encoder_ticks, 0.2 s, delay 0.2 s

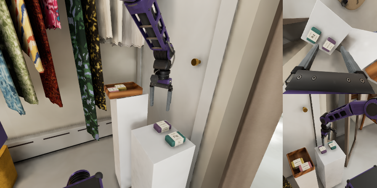R joints -11 57 15 73 -17 51 1, 603 204 797, 2 0 -100, -48 88 -1, 72. Torso joints 79. Camera 280 -227 1070, 43 82 -38, 89 -45 3
1926,2694,2219,2880,1858,2630,2054,72,79

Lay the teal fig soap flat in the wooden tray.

1967,2782,2155,2828,1906,2590,2177,72,79
